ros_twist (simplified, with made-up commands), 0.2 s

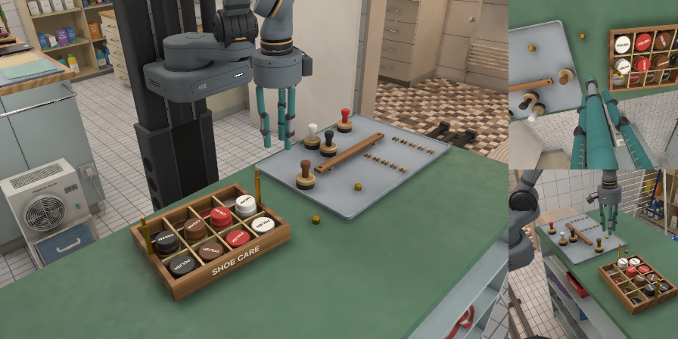R 511 -61 177, 0 0 -100, 54 -84 0, 38. Base. Camera 1102 -609 602, -66 53 -53, 65 76 -5

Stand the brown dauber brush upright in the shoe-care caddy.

twist: {linear: {x: -0.002, y: 0.214, z: -0.051}, angular: {x: -0.01, y: 0.00, z: -0.04}}
gripper: {position: 0.038}
cmd_vel: {linear: {x: 0.000, y: 0.000}, angular: {z: 0.00}}
